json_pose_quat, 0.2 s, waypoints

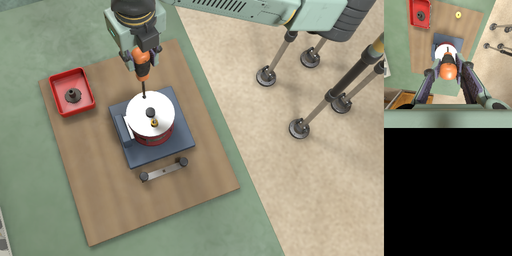R 813 30 1076, 0 0 -100, -100 -7 0, 31. Base. Camera 941 377 1752, -21 -25 -95, -88 48 7
{"arm": {"position": [0.813, 0.030, 1.076], "rotation": [0.002, -0.733, 0.680, -0.001], "gripper": 0.031}, "base": [0.000, 0.000, 0.000]}

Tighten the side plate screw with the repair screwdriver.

{"arm": {"position": [0.812, 0.030, 1.072], "rotation": [0.002, -0.658, 0.753, -0.001], "gripper": 0.000}}
